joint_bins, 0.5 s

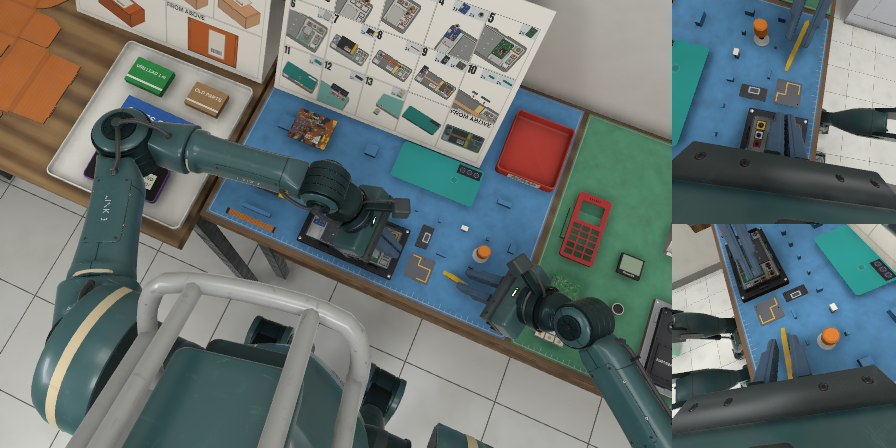R joints 58 79 -72 125 107 -47 -45, 372 -189 38, 15 67 -72, 98 -21 1, 17. L joints 77 30 -86 114 -97 58 -8, 372 -49 46, 0 -57 -82, -100 1 0, 3. Torso joints 316. Base. Camera 128 -62 949, 26 12 -96, 40 -92 -1

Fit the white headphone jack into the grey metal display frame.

128 128 128 128 128 128 128 39 131 76 136 46 161 140 69 32 128 128 128 128
